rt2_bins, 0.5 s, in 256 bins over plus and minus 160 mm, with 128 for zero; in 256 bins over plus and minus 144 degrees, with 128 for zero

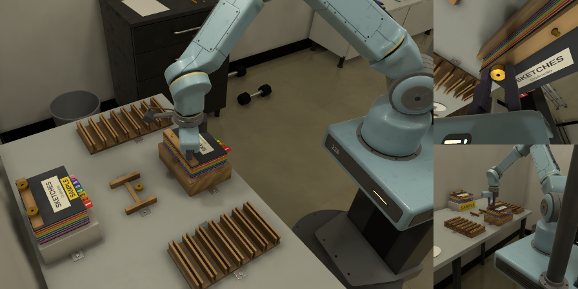R 579 -132 876, 0 0 -100, -29 -96 0, 20. Base. Camera 806 508 1507, -32 -67 -67, -92 39 5

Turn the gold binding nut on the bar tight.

0 123 133 128 128 128 81 211 128 128 128
